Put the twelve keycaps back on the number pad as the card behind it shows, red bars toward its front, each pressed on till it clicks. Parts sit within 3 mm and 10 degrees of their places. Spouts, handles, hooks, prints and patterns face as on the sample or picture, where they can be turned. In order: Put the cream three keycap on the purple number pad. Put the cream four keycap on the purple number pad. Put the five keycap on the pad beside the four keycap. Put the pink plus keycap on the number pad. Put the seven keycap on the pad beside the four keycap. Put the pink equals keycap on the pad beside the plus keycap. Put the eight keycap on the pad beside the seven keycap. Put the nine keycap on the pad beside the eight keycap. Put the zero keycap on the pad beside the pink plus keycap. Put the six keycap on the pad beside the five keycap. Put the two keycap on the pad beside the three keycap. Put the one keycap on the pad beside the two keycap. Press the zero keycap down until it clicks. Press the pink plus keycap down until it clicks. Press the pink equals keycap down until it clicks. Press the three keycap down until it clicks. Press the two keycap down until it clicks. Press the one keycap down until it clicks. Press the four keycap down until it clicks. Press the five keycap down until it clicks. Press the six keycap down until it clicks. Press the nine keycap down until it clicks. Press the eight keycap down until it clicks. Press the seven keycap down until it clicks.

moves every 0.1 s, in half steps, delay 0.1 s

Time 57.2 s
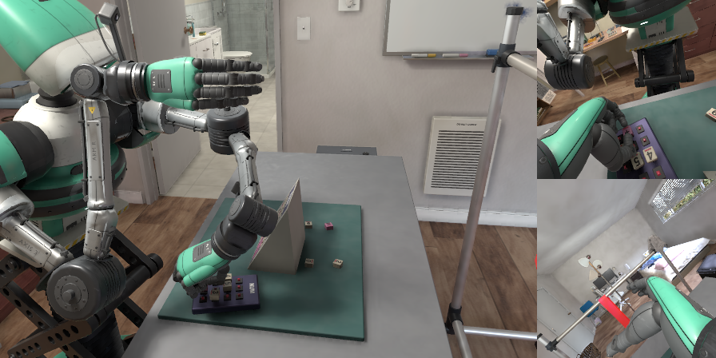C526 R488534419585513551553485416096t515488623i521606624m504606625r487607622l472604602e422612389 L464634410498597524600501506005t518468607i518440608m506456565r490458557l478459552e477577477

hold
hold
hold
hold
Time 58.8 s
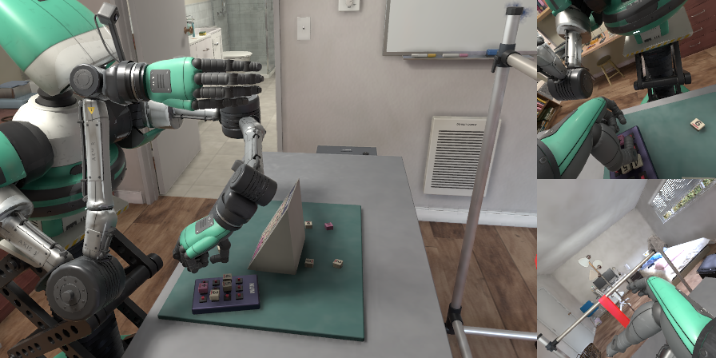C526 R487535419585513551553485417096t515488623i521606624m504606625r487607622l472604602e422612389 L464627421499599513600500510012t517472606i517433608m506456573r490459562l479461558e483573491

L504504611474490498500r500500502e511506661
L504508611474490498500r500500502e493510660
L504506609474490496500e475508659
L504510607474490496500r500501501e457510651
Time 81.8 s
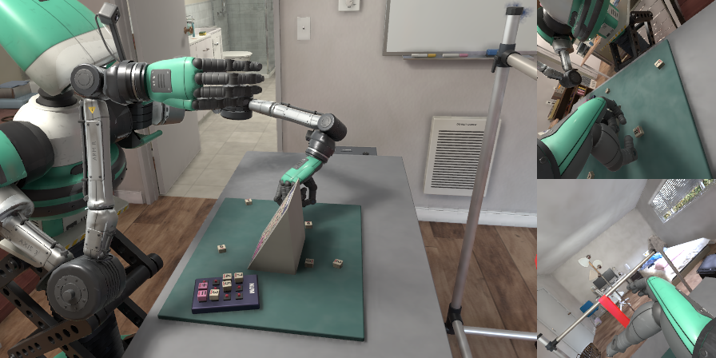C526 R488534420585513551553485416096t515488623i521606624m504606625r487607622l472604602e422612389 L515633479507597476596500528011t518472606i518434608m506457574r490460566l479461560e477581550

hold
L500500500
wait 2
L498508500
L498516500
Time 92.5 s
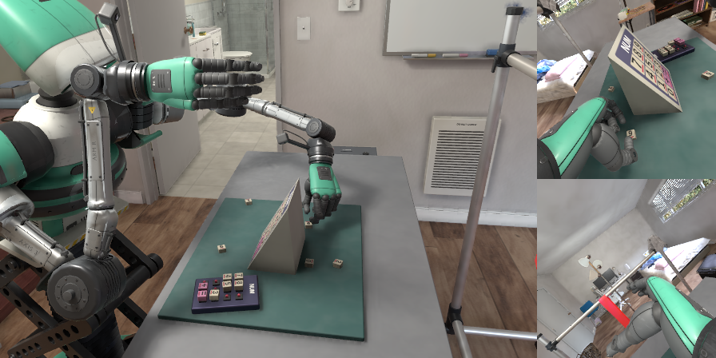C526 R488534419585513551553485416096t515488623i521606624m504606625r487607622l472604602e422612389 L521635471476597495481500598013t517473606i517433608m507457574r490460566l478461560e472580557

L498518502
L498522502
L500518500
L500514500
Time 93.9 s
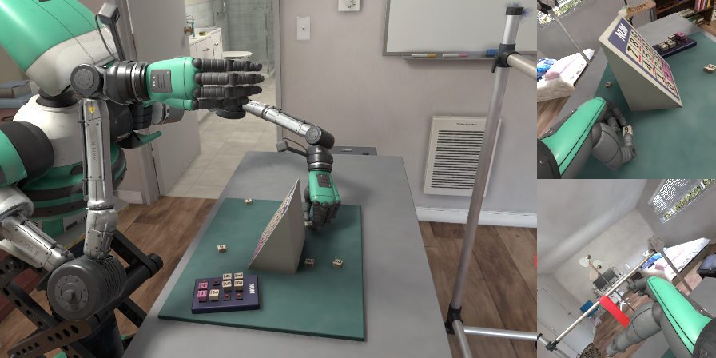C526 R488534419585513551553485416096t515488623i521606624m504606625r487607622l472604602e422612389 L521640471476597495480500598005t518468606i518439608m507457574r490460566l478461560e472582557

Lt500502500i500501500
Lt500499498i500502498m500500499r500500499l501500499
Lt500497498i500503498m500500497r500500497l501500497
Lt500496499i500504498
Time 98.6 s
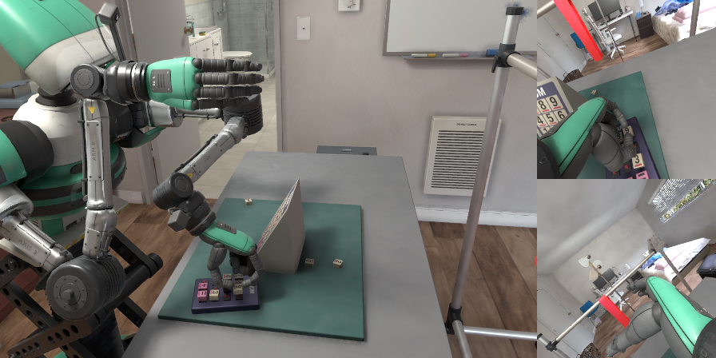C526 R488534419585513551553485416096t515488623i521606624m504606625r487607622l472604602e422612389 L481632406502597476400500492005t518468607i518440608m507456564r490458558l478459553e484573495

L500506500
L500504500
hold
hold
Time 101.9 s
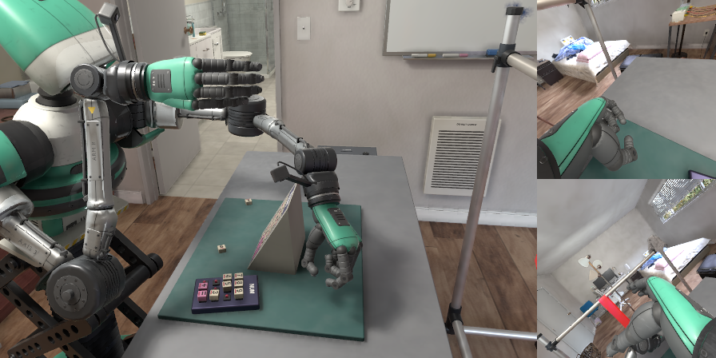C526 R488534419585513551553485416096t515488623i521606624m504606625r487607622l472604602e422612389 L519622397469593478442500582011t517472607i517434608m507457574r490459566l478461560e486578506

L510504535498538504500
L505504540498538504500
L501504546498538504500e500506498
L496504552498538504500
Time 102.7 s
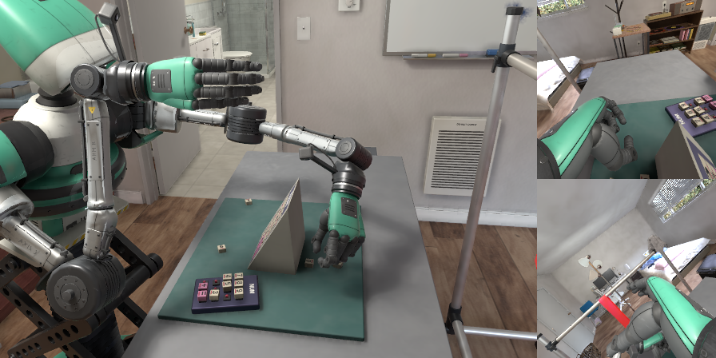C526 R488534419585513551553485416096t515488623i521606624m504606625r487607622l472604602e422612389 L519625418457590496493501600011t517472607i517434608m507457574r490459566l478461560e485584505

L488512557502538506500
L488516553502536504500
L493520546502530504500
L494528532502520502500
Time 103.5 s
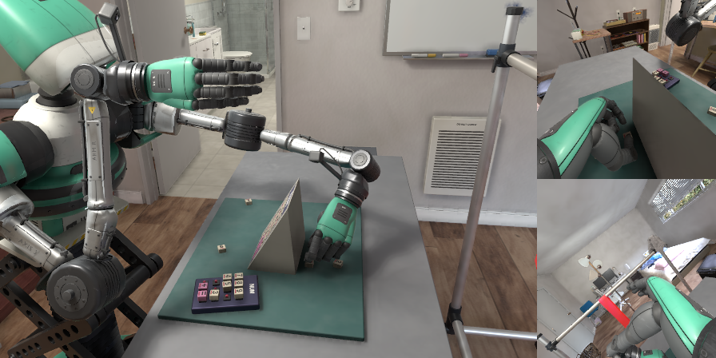C526 R488534419585513551553485416096t515488623i521606624m504606625r487607622l472604602e422612389 L517634433455588512526500597011t517472607i517434608m507457574r490459566l478461560e484587503

hold
L500500500
hold
hold
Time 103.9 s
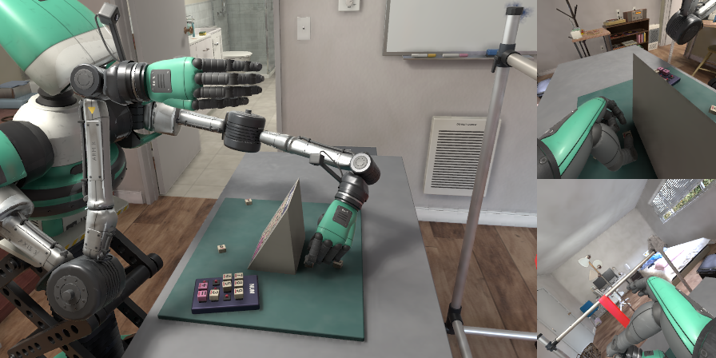C526 R488534419585513551553485416096t515488623i521606624m504606625r487607622l472604602e422612389 L517635433455588512526500597011t517472607i517434608m507457574r490459566l478461560e484587502

hold
L500508502500502500500
L500516502500504500500
L498522500
L498520500
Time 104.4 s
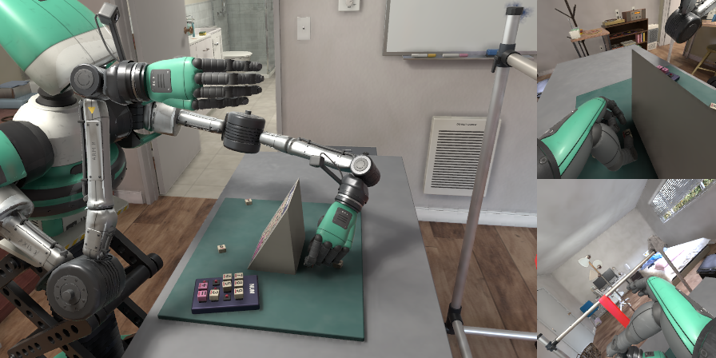C526 R488534419585513551553485416096t515488623i521606624m504606625r487607622l472604602e422612389 L517637433455588513527500596011t517472607i517434608m507457574r490459566l478461560e484588501

L500512500
L500506500
hold
hold
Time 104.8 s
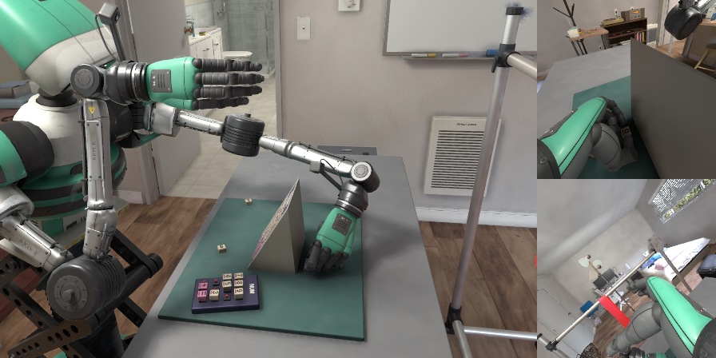C526 R488534419585513551553485416096t515488623i521606624m504606625r487607622l472604602e422612389 L517639433455588513528500596011t517472607i517434608m507457574r490459566l478461560e483589499

hold
Lt500495500i500505500
hold
hold
Li500505500
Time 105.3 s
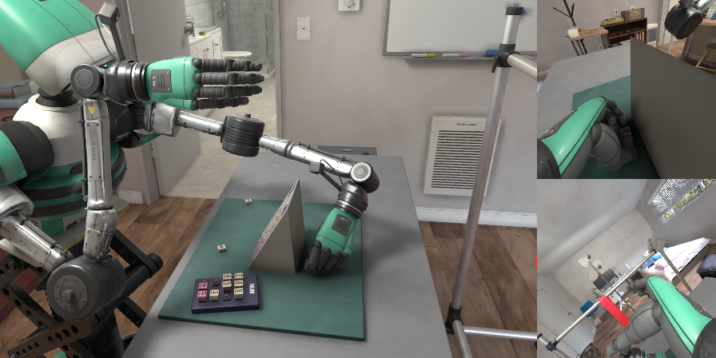C526 R488534419585513551553485416096t515488623i521606624m504606625r487607622l472604602e422612389 L517640433455588513528500596007t517469607i518437608m507457574r490459566l478461560e483589499

Li500505500
Lt500503499i500501499
Lt500499498i500502498m500500499r500500499l501500499
Lt501497498m500500497r500500497l501500497
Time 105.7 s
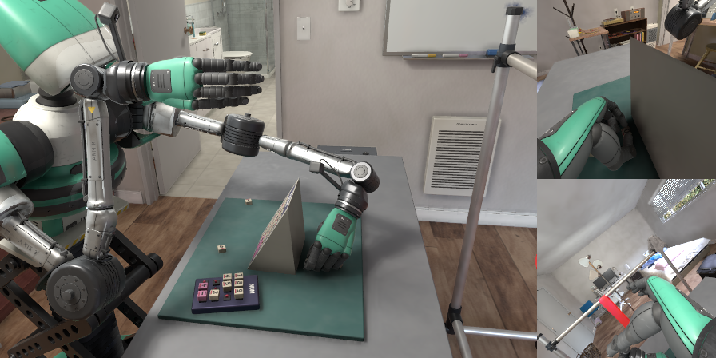C526 R488534419585513551553485416096t515488623i521606624m504606625r487607622l472604602e422612389 L517640433455588513528500596005t517469607i518440608m507457574r490459566l478461560e483589499

L500496500t501496499i501504499
L500490500t500498499i500503499m500500497r500500497
L500478502m500500497r500500497l500499498
L500466502500496500500m500500497e508484523
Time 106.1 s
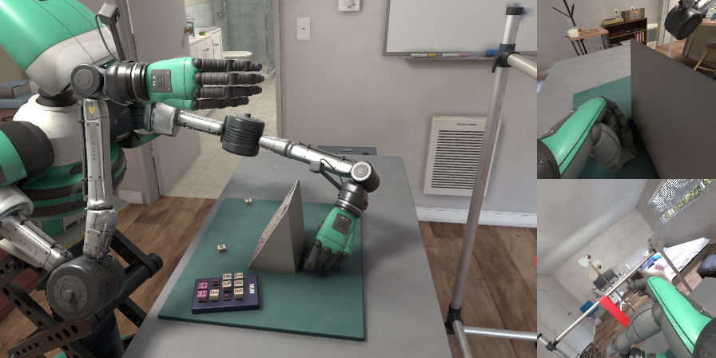C526 R488534419585513551553485416096t515488623i521606624m504606625r487607622l472604602e422612389 L517639433455588513528500596004t518468606i518440608m507456571r490459563l479461557e483589500

L505464512498490500500r500499498e509486541
L512472531498480500500l500499499e509494567
L519482549500472502500
L522486562500466502500
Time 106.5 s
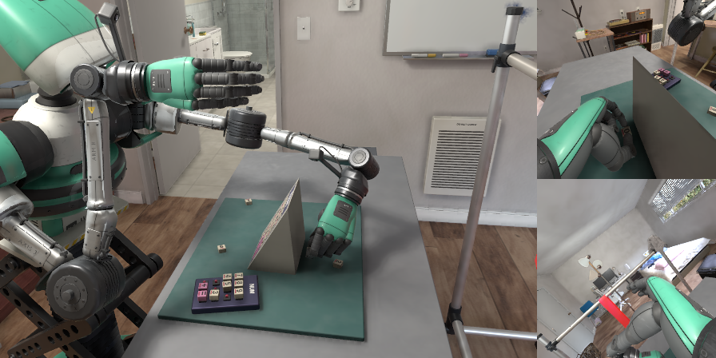C526 R488534419585513551553485416096t515488623i521606624m504606625r487607622l472604602e422612389 L518632436455589509521501598004t518468606i518440608m507456568r490459560l479460555e485587508

L525486568500464500500
L527486572500462500500
L521490572500460502500
L515492569500460502500
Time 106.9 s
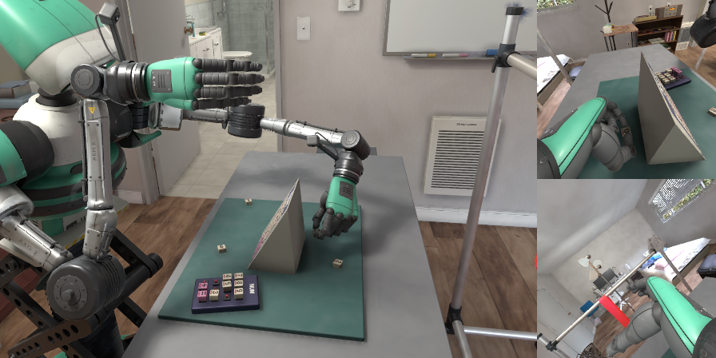C526 R488534419585513551553485417096t515488623i521606624m504606625r487607622l472604602e422612389 L523630449453588497495500600004t518468606i518440608m507456568r490459560l478459555e484587528

L505496567500462500500e467488594
L496498562500462500500
L484502559500460500500
L474506556500460500500
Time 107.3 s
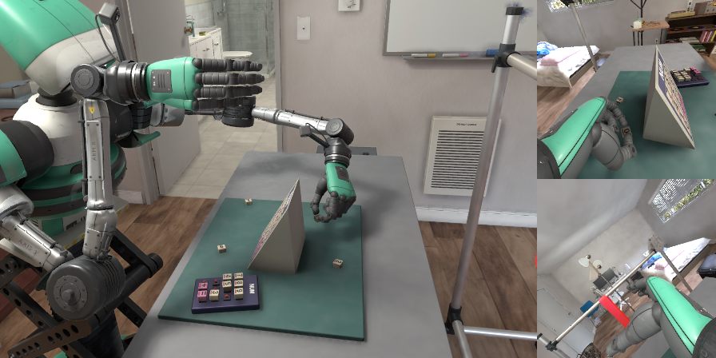C526 R488534419585513551553485417096t515488623i521606624m504606625r487607622l472604602e422612389 L525629463456588484467500594004t518468606i518440608m507456568r490459560l478459555e477585548

L464508552500462500500
L455510547500462502500
L447512544500462502500
L439516544500462500500
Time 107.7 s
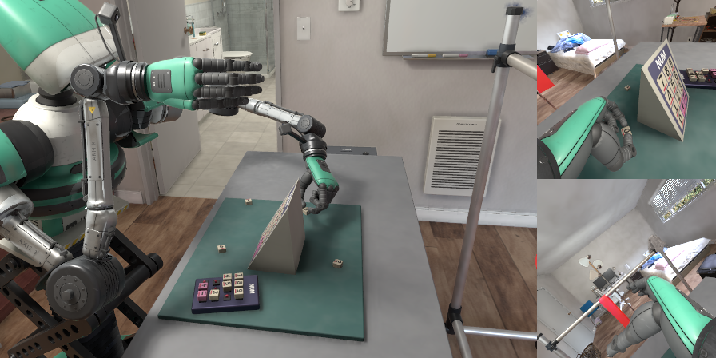C526 R488534420585513551553485417096t515488623i521606624m504606625r487607622l472604602e422612389 L518630473462588472441500581004t518468606i518440608m507456568r490459560l478459555e464581566

L437516540500462500500t499499499i501504498
L441516536500466500500t499498499m500500499
L452514529500472502500i501505498m500499498r500500499l500500499
L462512521500478502500l500500498
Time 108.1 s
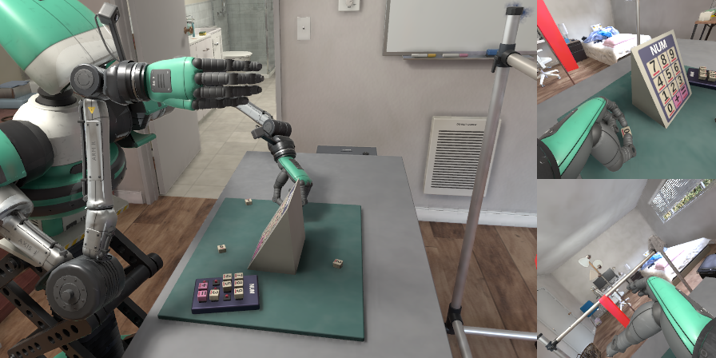C526 R487534420585513551553485417096t515488623i521606624m504606625r487607622l472604602e422612389 L506634481471588463421500562004t517468606i518440608m507456568r490459560l478459555e449573578

L475510514500486502500m500499498r500499498
L485512509500492500500t500499499i501503498m500500499r500500499l501500500
L492510505500496500500m500501501r500500501
L496506502
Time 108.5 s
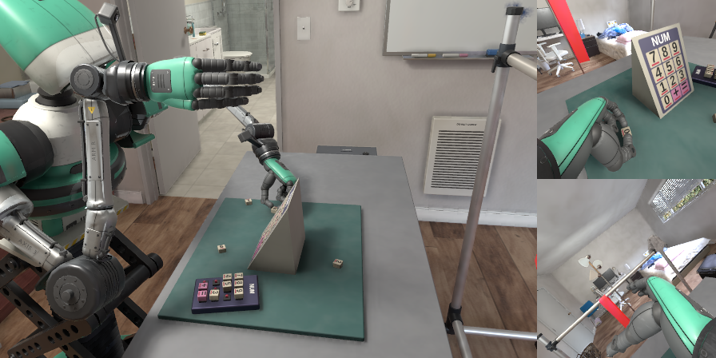C526 R487534419585513551553485416096t515488623i521606624m504606625r487607622l472604602e422612389 L501636485475588460415500552005t517468607i518440608m507455566r490458558l478459553e443569581

Li500503499l500500501
hold
hold
hold
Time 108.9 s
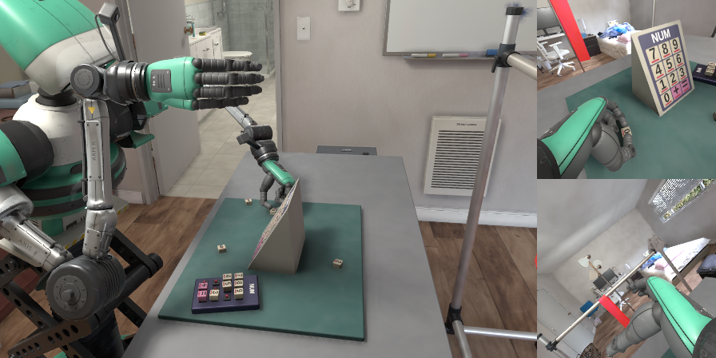C526 R488534419585513551553485416096t515488623i521606624m504606625r487607622l472604602e422612389 L500637485475588460414500552004t517468607i518440608m507456567r490458560l479459554e443569581

L500504500
L500510500
L500510500
L500506500
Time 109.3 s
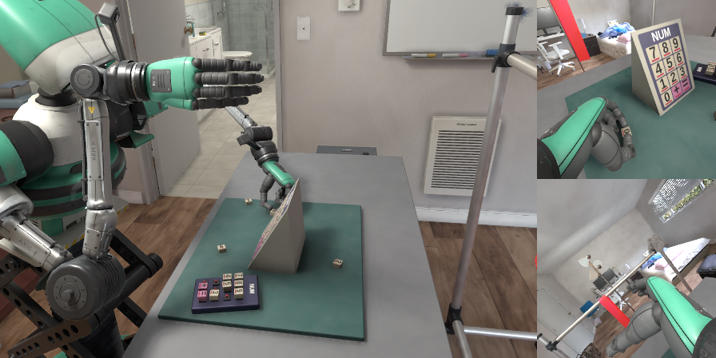C526 R488534419585513551553485416096t515488623i521606624m504606625r487607622l472604602e422612389 L500638485475588460414500552004t517468607i518440608m507456567r490458560l478459554e443569581

hold
L500502500
hold
hold
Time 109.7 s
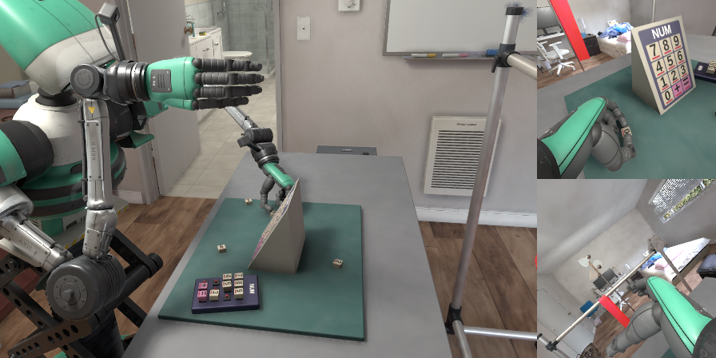C526 R488534419585513551553485416096t515488623i521606624m504606625r487607622l472604602e422612389 L500639485475588460414500552004t517468607i518440608m507456567r490458560l478459554e443569581

hold
L498498500i500502499
L498496500t499500500i500501500
L500494500t500501500i500499500
L500494500t500502500i500498500
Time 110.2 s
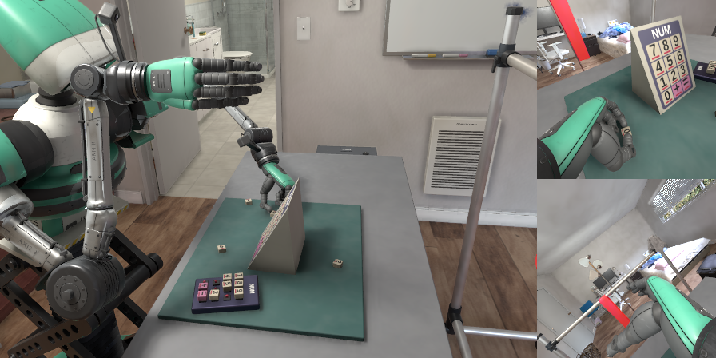C526 R488534419585513551553485416096t515488623i521606624m504606625r487607622l472604602e422612389 L500639485475588460414500552005t517468607i518440608m507456567r490458560l478459554e443569581

L500488500t501503500i500497500
L500480500t500504500i499494500m500500503r500500502l500500502
L500470498502504498500m500500505l501502503
L500464498502510498500t500501500m499500505r500500503l500501504
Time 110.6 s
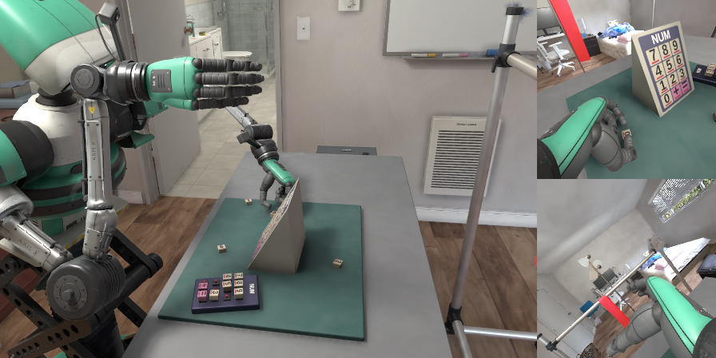C526 R488534419585513551553485416096t515488623i521606624m504606625r487607622l472604602e422612389 L500636485475588460414500552010t517472607i518436608m507457569r490458561l478460555e442569581

L502472500502520498500m499500504l501501503
L502484500502530498500r500500502l500500502
L502492498504536496500r500500502
L502494498504538496500l500500501
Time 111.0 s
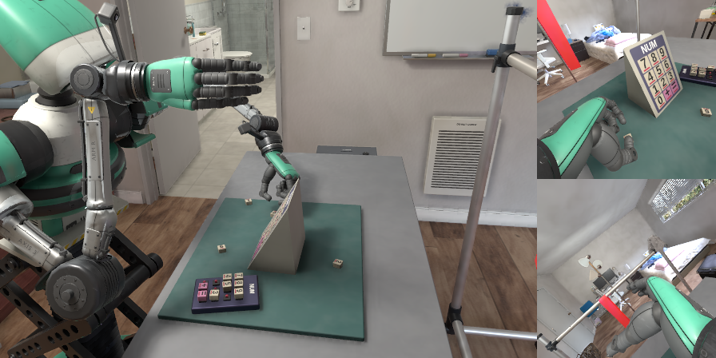C526 R487534419585513551553485416096t515488623i521606624m504606625r487607622l472604602e422612389 L500631485471589466424500565012t517472607i517433608m506457573r490458564l479461559e443569581

L500496498504538496500r500501501
L500498498502538496500m500500501r500501501
L500498498502538494500
L500498498502538494500
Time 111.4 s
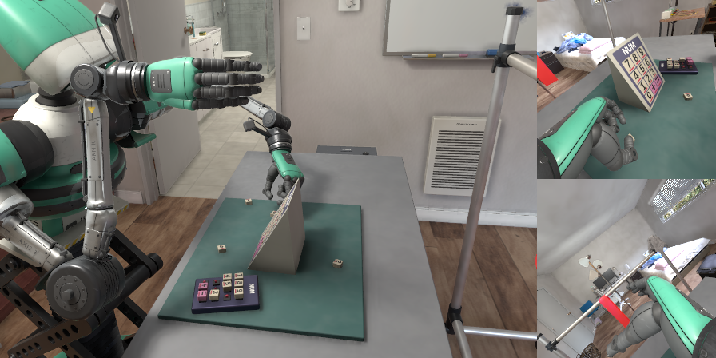C526 R488534419585513551553485416096t515488623i521606624m504606625r487607622l472604602e422612389 L501631485466591477445500583012t517472607i517433608m506457574r490459565l479461560e448572578

L500498498502538494500
L500498498502540494500
L500498498502540494500
L500498498502538494500
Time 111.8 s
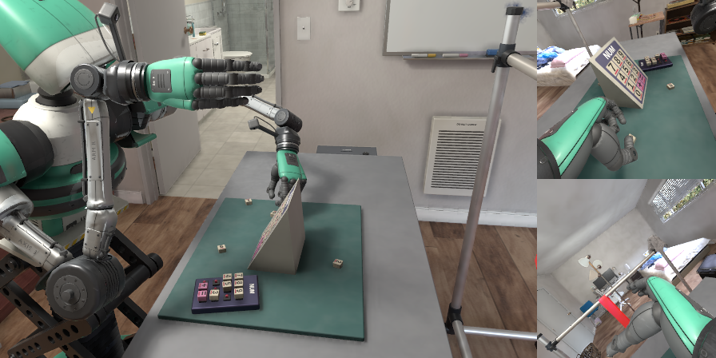C526 R488534419585513551553485416096t515488623i521606624m504606625r487607622l472604602e422612389 L501630485465593489471501596012t517472607i517433608m506457574r490459565l479461560e454576575

L500498498502538494500
L500498500500538494500e528506478
L498498500500538494500
L498498498500538494500
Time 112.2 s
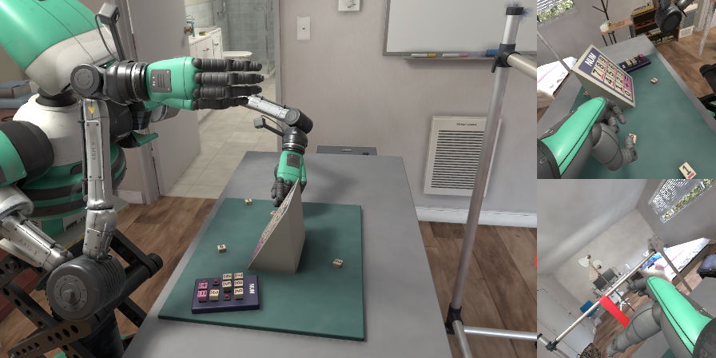C526 R488535419585513551553485416096t515488623i521606624m504606625r487607622l472604602e422612389 L501630485468595499498501600012t517472607i517433608m506457574r490459565l479461560e460578570

L498498498500538496500
L500498500500538494500
L498500500498538494500
L498500500498538494500
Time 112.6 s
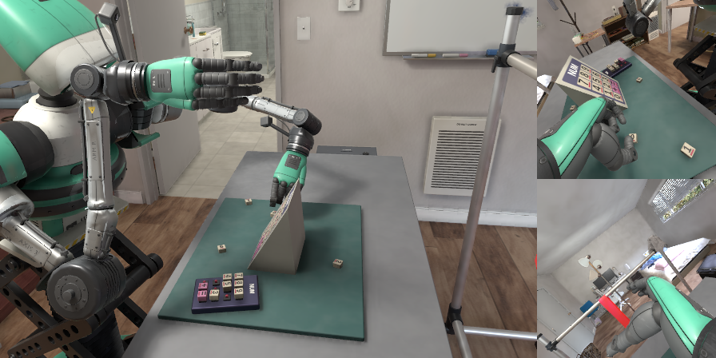C526 R488534419585513551553485416096t515488623i521606624m504606625r487607622l472604602e422612389 L501630486473596507526500597012t517472607i517433608m506457574r490459565l479461560e465580565

L498502500498534496500
L498504500498530496500
L498510500498524498500
L498514500500518498500
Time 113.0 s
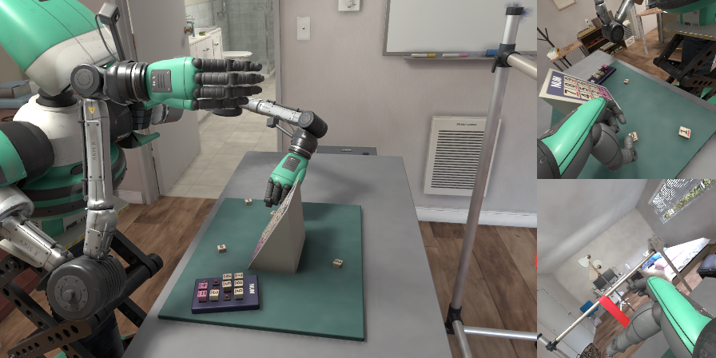C526 R488534419585513551553485416096t515488623i521606624m504606625r487607622l472604602e422612389 L501631486478597511548501588012t517472607i517433608m506457574r490459565l479461560e469582561

L500518500500510498500
L500516500
L500510500
L498504500
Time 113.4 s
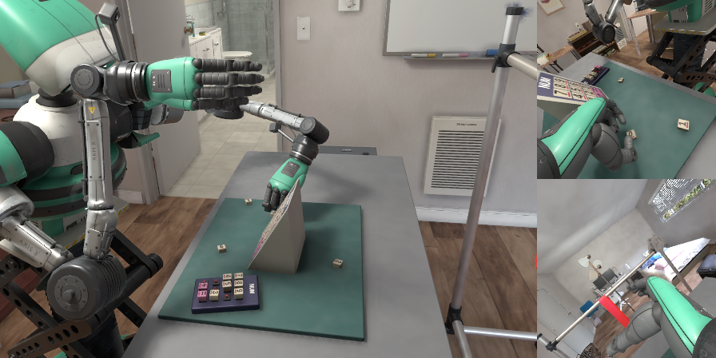C526 R488534419585513551553485416096t515488623i521606624m504606625r487607622l472604602e422612389 L501634486480597513554500584012t517472607i517433608m506457574r490459565l479461560e470583559

hold
hold
hold
L500510500500502500500
L498520502
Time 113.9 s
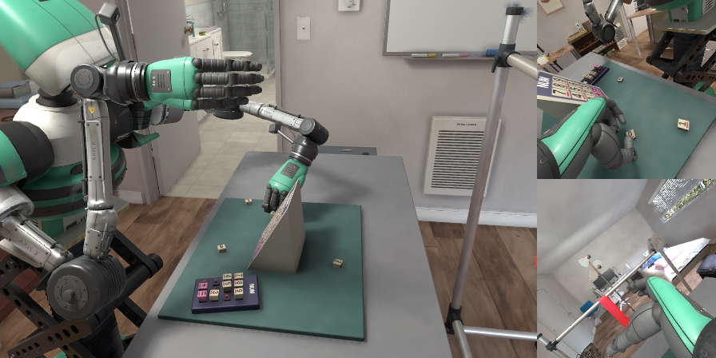C526 R488534419585513551553485416096t515488623i521606624m504606625r487607622l472604602e422612389 L501635486480597512554500584012t517472607i517433608m506457574r490459565l479461560e470583559

L498524502
L500520500
L500512500
L500506500
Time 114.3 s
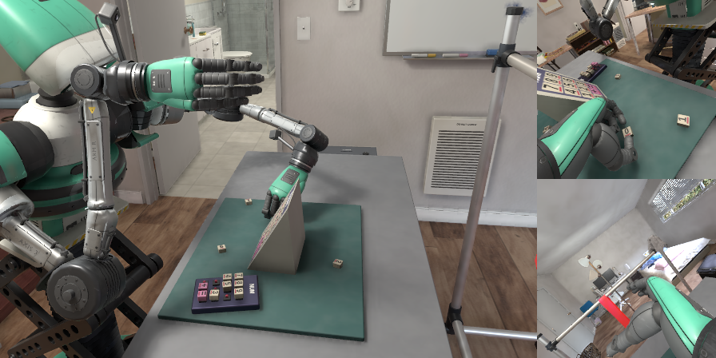C526 R488534419585513551553485416096t515488623i521606624m504606625r487607622l472604602e422612389 L500639486480597513555500584012t517472607i517433608m506457574r490459565l479461560e470585559

hold
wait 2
Lt500495500i501506500
hold
hold
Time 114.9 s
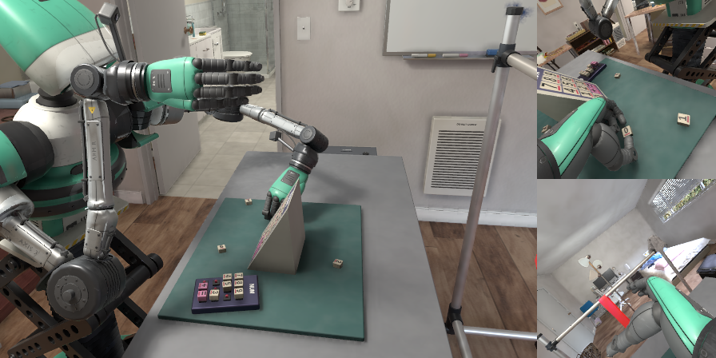C526 R488534419585513551553485416096t515488623i521606624m504606625r487607622l472604602e422612389 L500640486480597513555500584011t517471607i517434608m506457574r490459565l479461560e470585559

Li500506500
Lt500500499i500506500
Lt500502499i500502499m500500499
Lt500499498i501503497m500500497r500500497l500500497
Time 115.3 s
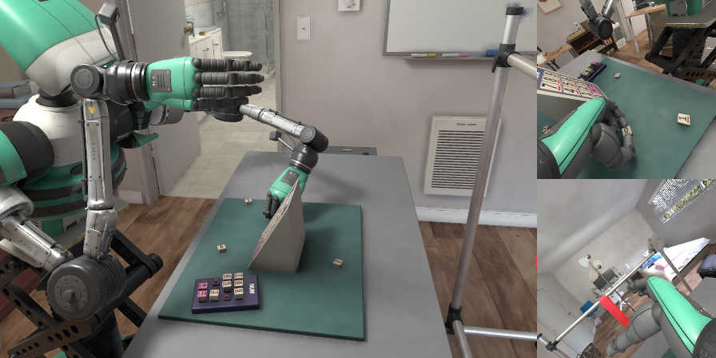C526 R488534419585513551553485416096t515488623i521606624m504606625r487607622l472604602e422612389 L500640486480597513554500584005t517469607i518441609m506457574r490459565l479461560e470585559

Ll501500497
L500498500t501495498i501504498m500500497
L500490500m500500497r500500497l501499497
L500478500500498500500m500500497
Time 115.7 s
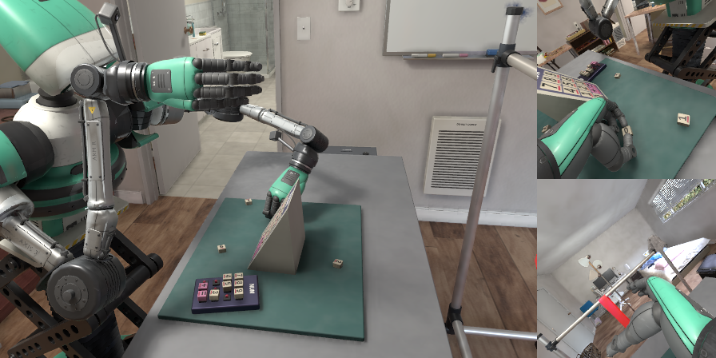C526 R488534419585513551553485416096t515488623i521606624m504606625r487607622l472604602e422612389 L501640486480597513554500584004t518468606i518440608m506457571r490460563l479461557e470585559

L500464500500492500500t500497499i501505498m500500497r500500497
L500450500500484500500m500500497r499500497l500500498
L500438500500478500500
L498430500500472502500m500499498r499499498l500499498
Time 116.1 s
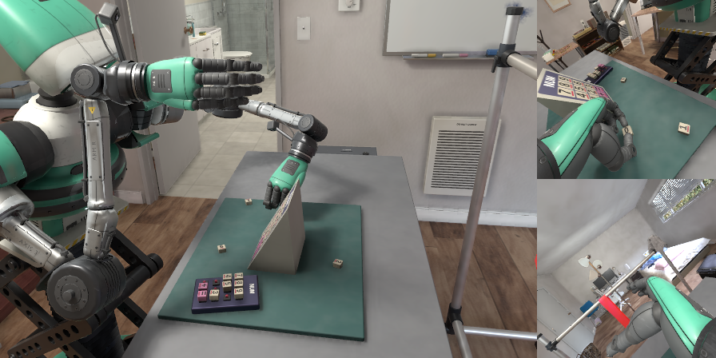C526 R488534419585513551553485417096t515488623i521606624m504606625r487607622l472604602e422612389 L501631486479597511548500588004t518468607i519440608m506457567r490460559l479460554e469583560

L498424500500466502500
L496426494500462500500
L491436483500462500500
L484448471500460500500
